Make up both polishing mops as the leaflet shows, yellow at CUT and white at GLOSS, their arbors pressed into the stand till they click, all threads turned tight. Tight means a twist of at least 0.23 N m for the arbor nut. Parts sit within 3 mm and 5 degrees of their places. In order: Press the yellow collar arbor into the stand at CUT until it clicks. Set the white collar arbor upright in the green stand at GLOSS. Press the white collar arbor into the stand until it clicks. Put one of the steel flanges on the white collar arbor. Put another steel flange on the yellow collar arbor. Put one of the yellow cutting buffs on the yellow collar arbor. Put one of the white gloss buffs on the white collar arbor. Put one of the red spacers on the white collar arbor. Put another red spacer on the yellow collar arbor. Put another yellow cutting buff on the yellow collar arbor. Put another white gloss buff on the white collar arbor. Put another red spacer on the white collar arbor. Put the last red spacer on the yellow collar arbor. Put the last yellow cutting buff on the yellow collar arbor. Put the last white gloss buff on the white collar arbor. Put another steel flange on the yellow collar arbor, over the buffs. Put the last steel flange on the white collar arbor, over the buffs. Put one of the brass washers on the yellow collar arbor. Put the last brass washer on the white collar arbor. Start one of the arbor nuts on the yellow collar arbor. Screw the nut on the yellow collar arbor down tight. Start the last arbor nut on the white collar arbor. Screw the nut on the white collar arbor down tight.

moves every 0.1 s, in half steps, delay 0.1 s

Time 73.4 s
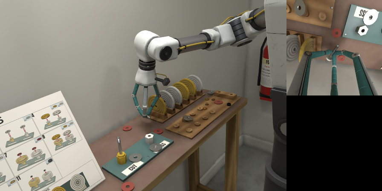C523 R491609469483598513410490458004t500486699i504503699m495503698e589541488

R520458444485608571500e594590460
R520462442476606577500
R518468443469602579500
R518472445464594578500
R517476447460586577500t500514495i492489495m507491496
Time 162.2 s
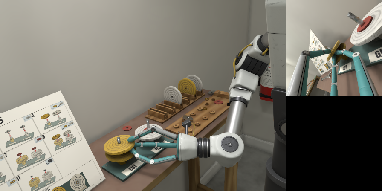C523 R481607414402500520500600500010t500481698i507504699m494503698e593567467

Rt500501500
Rt500503500
Rt500504500
R503498497t500504500
R515498495
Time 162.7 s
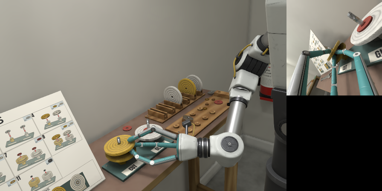C523 R481607414402500520500600500013t500482698i509505699m491505698e593567467

R531494493i501501500m499501500
R543476492496502499500t500498500i508505500m491505501
R546450496489504496500t500496501i509505500
R540420512474508494500i507504500m494503501e543478537
R531398530457512491500m499501500e550468548
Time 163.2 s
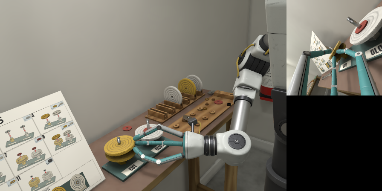C523 R487605413402501521501600498024t500482699i515509699m483509699e597567469

R534398560440518489500e566460555
R542410587427524488500e587456558
R551430609424528489500e603450559
R558446620426532490500e613444556
R562462628430534491500e616440550
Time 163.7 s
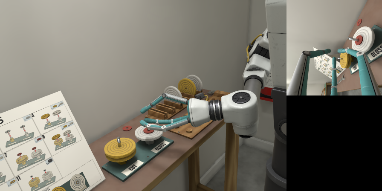C523 R496588429407521530506589455028t500480700i518510699m482510699e615558481

R562472629433536493500e618434543
R563480631437538494500e617430537
R563484631439540495500e613426530
R563488631441542495500
R563492631444544496500
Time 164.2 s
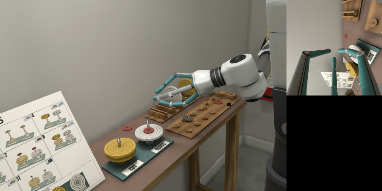C523 R509584456417541538493560420028t500480700i518510699m482510699e637544489

R563494631444548496500
R563498631444552498500
R564504629442558499500e573428506
R565514625440564499500
R565536608440572499500
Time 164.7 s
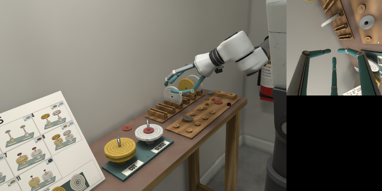C523 R521585481430557543468529410028t500480700i518510699m482510699e651533490

R561558587444574498500
R540562559459556499500
R516550535477534499500
R500530516
hold
